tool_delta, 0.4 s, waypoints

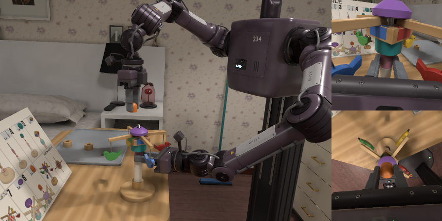R -99 210 840, 2 100 -1, 36 0 93, 29. L -71 380 829, -94 9 34, 34 0 94, 27. Base. Camera 520, 1 25 97, 100 -4 0

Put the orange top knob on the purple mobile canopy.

R481499520500501500471 L500500500500500500473 B500500500
